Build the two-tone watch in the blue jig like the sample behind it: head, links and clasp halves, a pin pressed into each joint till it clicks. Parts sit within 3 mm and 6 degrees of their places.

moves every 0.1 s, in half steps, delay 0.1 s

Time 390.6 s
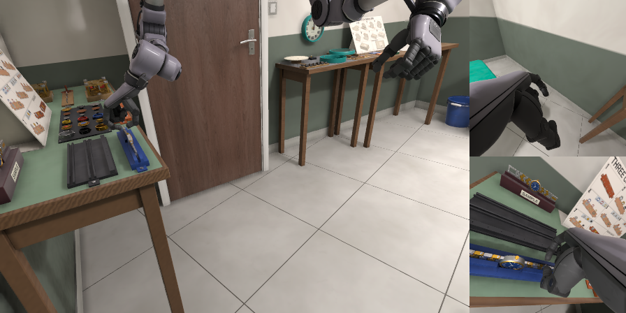C528 R417574441500600500401500487004t515533608i522559610m505544574r489540566l473538559e427515524 L577535394437577509505493600032t515486609i524421611m505457574r489460566l473462559e577504488

R504480505499500504500
R504486505
hold
hold
hold
hold
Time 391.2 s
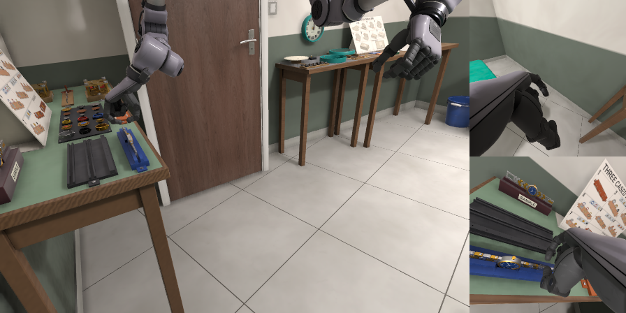C528 R418570442497600499401497487004t515533608i522560610m505544574r489540566l473537560e428515526 L577535395437577509505493600032t515486609i524421611m505457574r489460566l473462559e577504488

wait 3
R507508500
R514516501
R513518499
R506516499
R502514501
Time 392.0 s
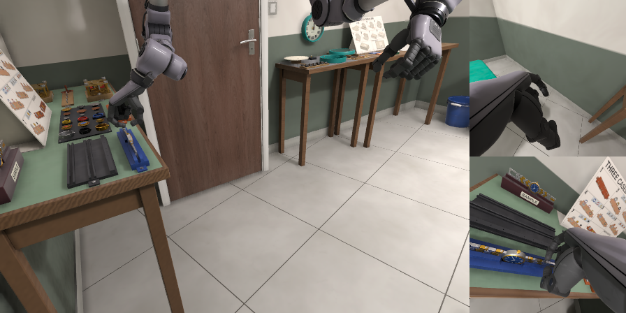C528 R420573442497600499401497487004t515533608i522560610m505544574r489540566l473537560e432516526 L577535395437577509505493600032t515486609i524421611m505457574r489460566l473462559e577504488

R500514503
R502516504
R502518504
hold
R504512505i500502503
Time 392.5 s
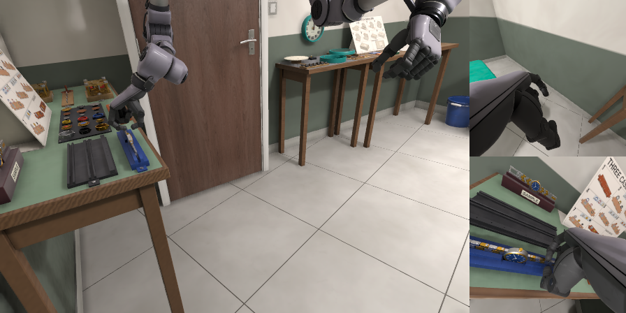C528 R420576442497600499401497487003t515533608i522558608m505544574r489540566l473537560e433516526 L577535394437577509505493600032t515486609i524421611m505457574r489460566l473462559e577504488

R502508504500500500500i500502503
hold
Ri500503504
hold
Ri500503504
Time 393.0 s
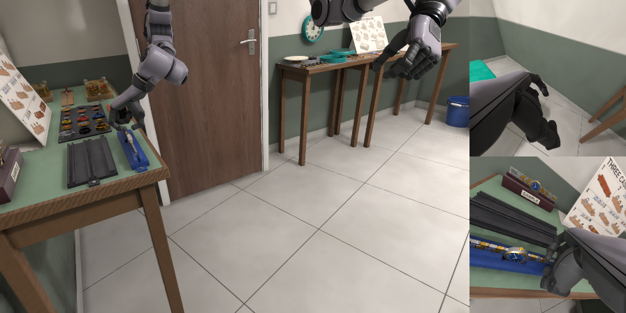C528 R420576442496600498401496487003t515533608i522559608m505544574r489540566l473537560e433516526 L577535394437577509505493600032t515486609i524421611m505457574r489460566l473462559e577504488

Ri500503504
R504506505
R501492506i500504504
R497476508t500498500i500505503
R474464515t501495500i501507501
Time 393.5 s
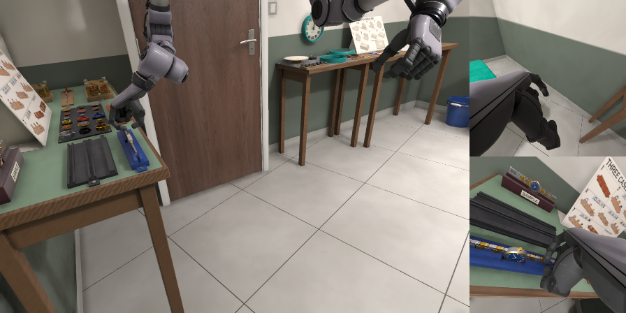C528 R420574442497600498401497487005t515533608i522562612m505544574r489540566l473537560e433516527 L577535395437577509505493600032t515486609i524421611m505457574r489460566l473462559e577504488

R453460523t500492501i500507498
R448468527t500493501
R461478523t500496500i500502498
R478488513i500500499
hold
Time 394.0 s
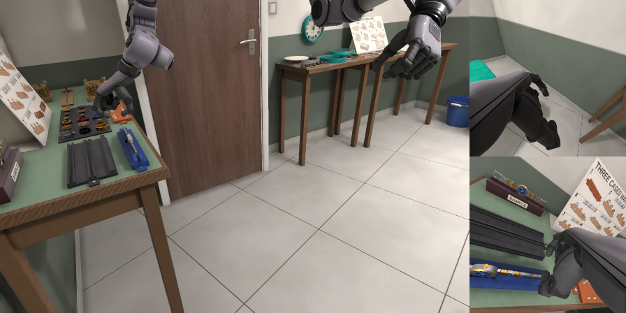C528 R409566448497600498401497487017t515525609i523569610m505544574r489540566l473537560e417509531 L577535395437577509505493600032t515486609i524421611m505457574r489460566l473462559e577504488

hold
hold
hold
hold
hold
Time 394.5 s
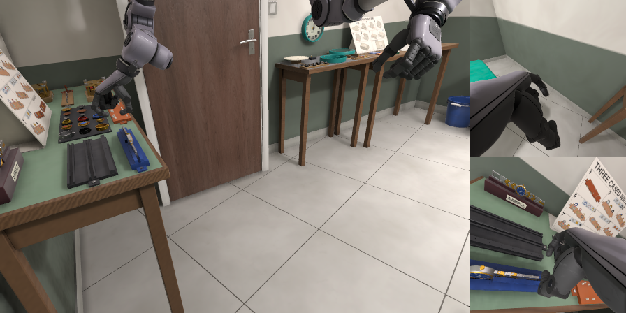C528 R409566448497600498401497487017t516525608i523569610m505544574r489540566l473537560e415508531 L577535395437577509505493600032t515486609i524421611m505457574r489460566l473462559e577504488

hold
hold
hold
hold
hold
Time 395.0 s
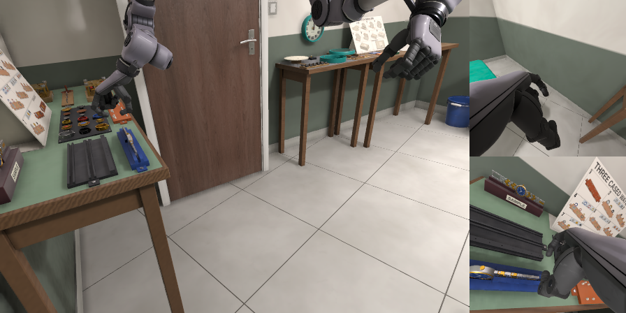C528 R409566448497600498401497487017t516525608i523569610m505544574r489540566l473537560e415508531 L577535395437577509505493600032t515486609i524421611m505457574r489460566l473462559e577504488

done
